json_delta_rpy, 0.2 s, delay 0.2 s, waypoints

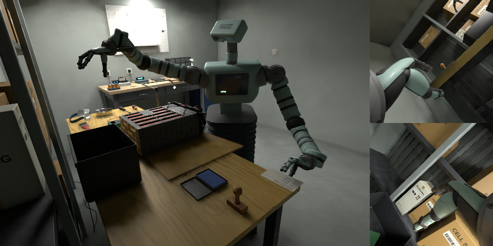R 578 -549 1223, 39 -16 -91, 84 -35 42, 81, tips 13 -10 103, 18 90 104, 3 90 105. L 597 188 799, 61 -61 -51, -36 36 -86, 64, tips 13 -10 105, 18 -84 106, 4 -89 105. Camera 1283 -54 1269, -92 -19 -34, -18 98 -6

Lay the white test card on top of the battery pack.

{"right": {"position": {"x": -0.2, "y": -0.1, "z": 0.1}, "thumb": {"thumb_x": 0.1, "thumb_y": -0.1, "thumb_z": 0.1}, "index": {"index_x": -0.1, "index_y": -1.0, "index_z": 0.1}, "middle": {"middle_x": 0.1, "middle_y": 0.2, "middle_z": 0.0}}, "left": {"position": {"x": 3.5, "y": -3.1, "z": 3.0}, "rotation": {"roll": -1.4, "pitch": -1.6, "yaw": 0.1}, "grip": 0.62, "thumb": {"thumb_x": 0.0, "thumb_y": -11.5, "thumb_z": 0.1}, "index": {"index_x": 0.0, "index_y": 1.2, "index_z": -0.9}, "middle": {"middle_x": 0.0, "middle_y": 5.0, "middle_z": 0.0}}}
